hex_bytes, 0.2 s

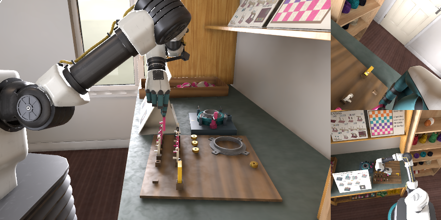R -11 278 742, 0 100 0, 10 0 -100, 0, tips 15 39 124, 17 53 126, 7 45 63, -10 42 56, -22 42 51. Base. Camera 477, -1 34 94, 100 2 0

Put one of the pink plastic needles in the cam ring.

9E16807F77E88004E6FFF8008008008008008008008008008008008008008008007FE7FF7FE
